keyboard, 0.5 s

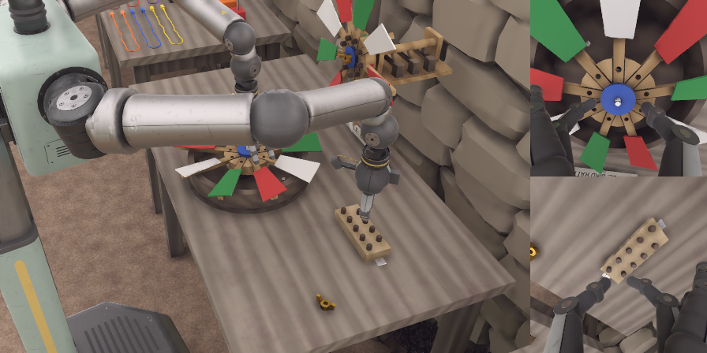R 243 917 1002, 2 100 6, 33 -7 94, 22, tips 0 -20 145, 23 102 129, 0 19 146, -23 100 132. L -43 942 1300, 0 100 -1, -46 1 89, 65, tips 0 42 145, 23 -102 130, 0 -41 146, -23 -101 130. Base. Camera 1049, 0 63 77, 100 -1 0

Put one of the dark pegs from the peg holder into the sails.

R> d38 f53 s1 q6 L> a113 r22 w74 k1 q7 l1
